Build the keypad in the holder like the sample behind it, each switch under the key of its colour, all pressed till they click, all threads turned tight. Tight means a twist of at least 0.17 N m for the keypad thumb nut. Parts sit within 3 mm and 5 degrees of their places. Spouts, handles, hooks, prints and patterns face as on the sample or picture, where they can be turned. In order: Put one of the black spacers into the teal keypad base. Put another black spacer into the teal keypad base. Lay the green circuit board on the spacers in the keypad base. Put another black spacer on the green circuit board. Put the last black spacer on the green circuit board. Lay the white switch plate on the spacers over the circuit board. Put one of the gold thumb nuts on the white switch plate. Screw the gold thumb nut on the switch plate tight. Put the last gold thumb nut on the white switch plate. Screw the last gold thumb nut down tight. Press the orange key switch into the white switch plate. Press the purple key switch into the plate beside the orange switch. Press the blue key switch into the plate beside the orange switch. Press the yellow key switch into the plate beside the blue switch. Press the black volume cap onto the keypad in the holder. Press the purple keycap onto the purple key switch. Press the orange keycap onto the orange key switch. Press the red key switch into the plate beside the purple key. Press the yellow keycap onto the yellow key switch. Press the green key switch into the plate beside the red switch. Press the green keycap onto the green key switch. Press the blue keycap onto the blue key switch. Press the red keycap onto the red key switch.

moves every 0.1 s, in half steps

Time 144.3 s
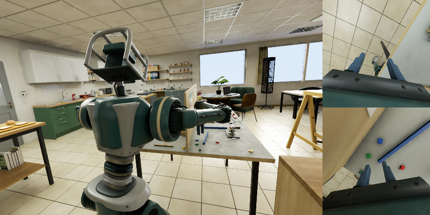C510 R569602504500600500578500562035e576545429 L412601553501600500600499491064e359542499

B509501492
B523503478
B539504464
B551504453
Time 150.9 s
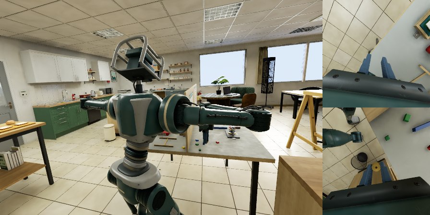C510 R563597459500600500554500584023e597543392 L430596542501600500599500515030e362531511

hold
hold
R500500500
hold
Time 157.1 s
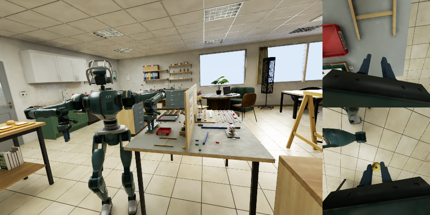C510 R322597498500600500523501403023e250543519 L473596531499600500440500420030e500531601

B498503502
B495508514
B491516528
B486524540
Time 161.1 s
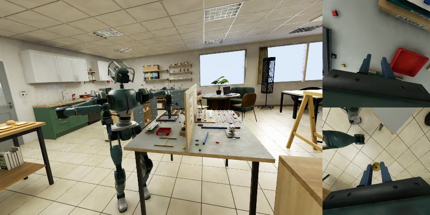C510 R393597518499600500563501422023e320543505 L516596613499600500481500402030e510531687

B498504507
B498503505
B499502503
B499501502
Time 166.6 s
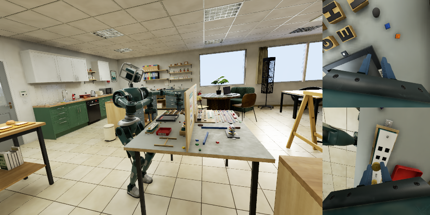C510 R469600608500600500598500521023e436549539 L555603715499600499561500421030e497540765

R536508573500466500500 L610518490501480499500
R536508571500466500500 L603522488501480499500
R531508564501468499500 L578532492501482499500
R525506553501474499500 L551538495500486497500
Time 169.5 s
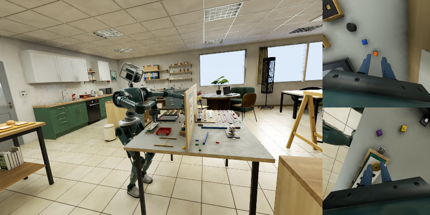C510 R478609625500600501588500547023e452554554 L576611713500600499572500431030e511545749

hold
R499480501
R497464503
R499470504
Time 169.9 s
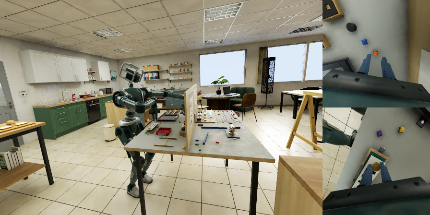C510 R478604625500600501588500547023e452553554 L576611712500600499572499431030e511545749

hold
R500500500499500501500
R500500500
hold
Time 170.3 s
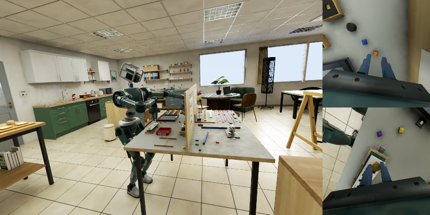C510 R478604626499600501588500547023e453552555 L576611712500600499572499431030e511545749

hold
R500502500
R500506500503500500500
R499512499
R500512497503500500500
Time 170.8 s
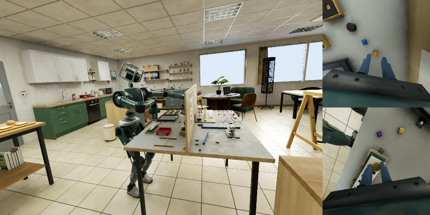C510 R478605625499600502588500547023e452553554 L576611712500600499572500431030e511545749

R500512497501500501500
R501512499503500503500
R501512499
R501512499503500500500
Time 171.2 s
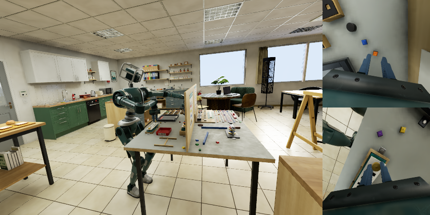C510 R478607625498600503588500547023e451554553 L576611712500600499572500431030e511545749

R500512500
R500510500
R500510500
R500512500
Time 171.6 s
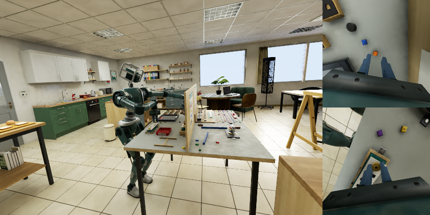C510 R478610625498600504588500547023e451556553 L576611713500600499572500431030e511545749

R500512500
R500500500
hold
hold
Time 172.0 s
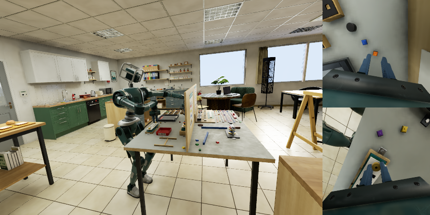C510 R478610625498600504588499547023e451556553 L576612712500600499572500431030e511545749

hold
hold
hold
R500500500500494500510
R500500500500482500509
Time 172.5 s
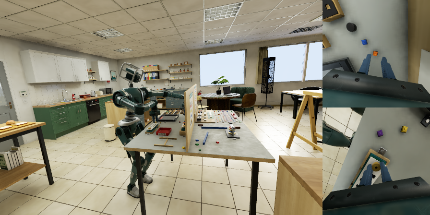C510 R478610625498600504588499547023e451556553 L576611712500600499572500431030e511545749

R500500500499448501500
R500500500497414500500
R500500500499396499500
R501500499500394500500
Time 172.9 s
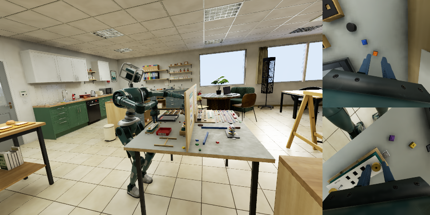C510 R478610625497600502552500586032e452553554 L576611713500600499572500431030e511545749

R501500499500392500500
R500500500500392500500
R500500500501392499500
R500500500501390499500
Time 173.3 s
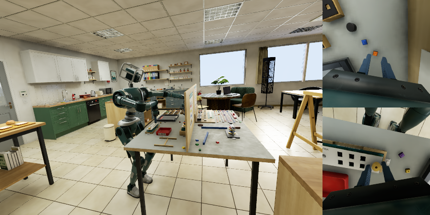C510 R478610625497600500477499597032e454550555 L576611713500600499572500431030e511545749

R500500500500392500500
R500500500500394500500
R500500500500392500500e506478503
R500498500501392499500
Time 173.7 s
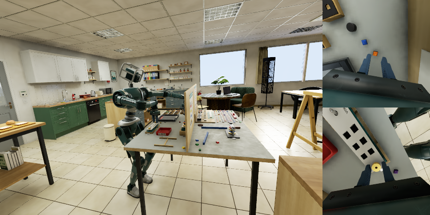C510 R478610625498600498416499554032e455547555 L576611713500600499572500431030e511545749

R500500500501390499500
R500500500501392501500
R501500499501392501500
R500500500501392501500
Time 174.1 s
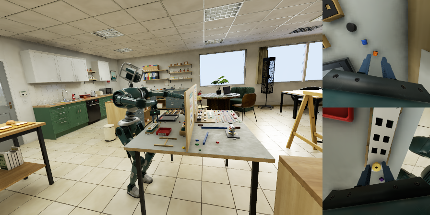C510 R478610625500600499402499479032e455543555 L576611713500600499572500431030e511545749

R500500500500392500500
R500500500500392500500
R500500500501392501500
R499500499501392501500
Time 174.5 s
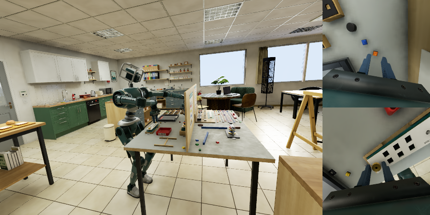C510 R478610625500600499437500422032e455541555 L576611713500600499572500431030e511545749

R499500499501392501500
R500500500501392501500e501484501
R501500501500392500500
R500500500499398501500
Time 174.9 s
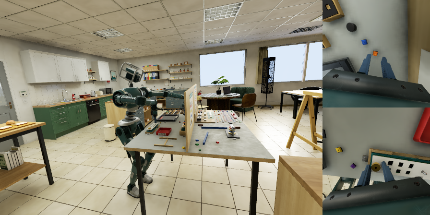C510 R478610625500600501520501402032e455538555 L576611712500600499572499431030e511545749

R500500500499436501500
R501500499500474500500
R500500500
hold
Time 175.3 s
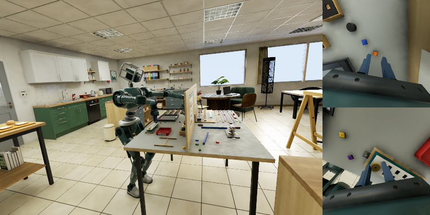C510 R478610625500600500547501412032e455538555 L576611713500600499572500431030e511545749

R500500500500502500484
R500500500500506500500
R500500500500518500500
R500500500500552500500
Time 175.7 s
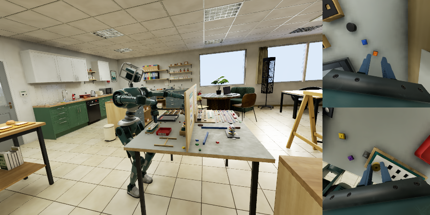C510 R478610625500600500544501410023e455538555 L576611712500600499572500431030e511545749

R500500500500588500500
R500500500500606500492
R500500500500610500500
R500500500500610500500
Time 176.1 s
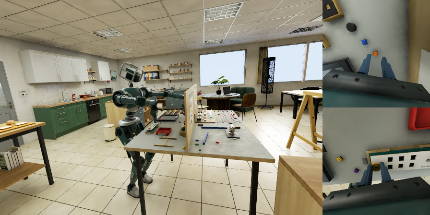C510 R478610625499600500474500403023e455540555 L576611712500600499572500431030e511545749

R500500500500610500500
R500500500500608500500e499508499
R500500500500610500500
R500500500500610500500
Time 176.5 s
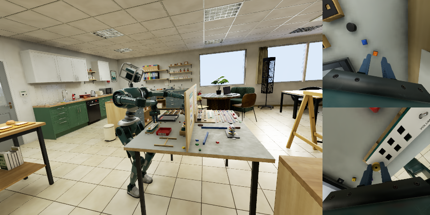C510 R478610625499600501414500450023e455542554 L576611713500600499572500431030e511545749

R500500500500610500500
R500500500500610500500
R500500500500610500500
R500500500500612500500
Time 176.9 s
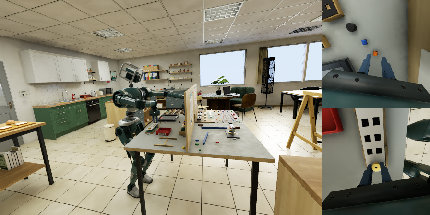C510 R478610625500600501404499527023e454546554 L576611713500600499572499431030e511545749

R500500500500610500500
R500500500500610500500e499512501
R500500500500610500500
R500500500500610500500
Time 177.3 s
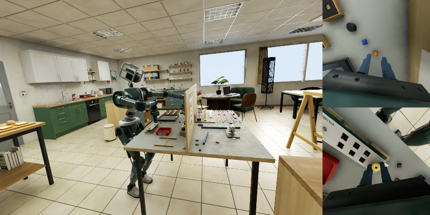C510 R478610625500600501443499582023e453549554 L576611712500600499572500431030e511545749

R500500500500610500500
R500500500500610500500
R500500500500610500500
R500500500500610500500
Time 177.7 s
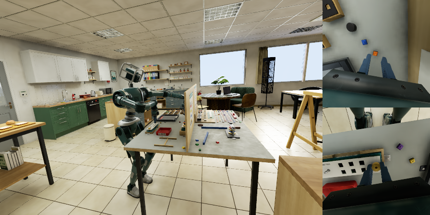C510 R478610625500600501528500596023e452553554 L576611712500600499572499431030e511545749

R500500500500610500500
R500500500500610500500e497514503
R500500500500612500500
R500500500500610500500
